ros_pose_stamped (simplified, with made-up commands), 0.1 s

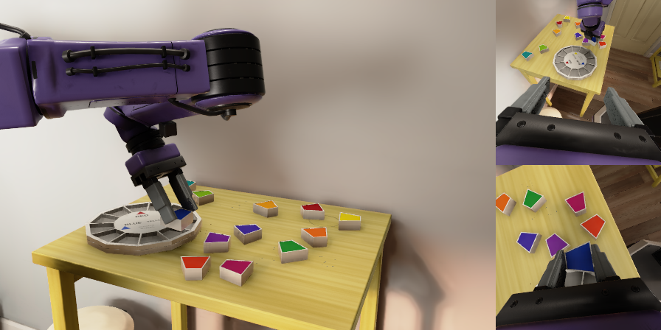R 394 -362 85, -22 -51 -83, -92 40 0, 44. L 448 36 250, 5 -83 -56, -100 1 -10, 94. Camera -326 -632 382, 95 19 -27, 20 -98 0
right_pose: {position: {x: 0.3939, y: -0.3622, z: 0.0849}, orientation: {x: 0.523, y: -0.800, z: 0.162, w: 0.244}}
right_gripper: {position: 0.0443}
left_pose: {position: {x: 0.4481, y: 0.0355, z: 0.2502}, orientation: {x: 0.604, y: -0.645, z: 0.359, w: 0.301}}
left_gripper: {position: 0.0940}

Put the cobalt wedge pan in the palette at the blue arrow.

right_pose: {position: {x: 0.3991, y: -0.2786, z: 0.0819}, orientation: {x: 0.514, y: -0.808, z: 0.153, w: 0.245}}
right_gripper: {position: 0.0400}
left_pose: {position: {x: 0.4478, y: 0.0358, z: 0.2501}, orientation: {x: 0.604, y: -0.644, z: 0.359, w: 0.302}}
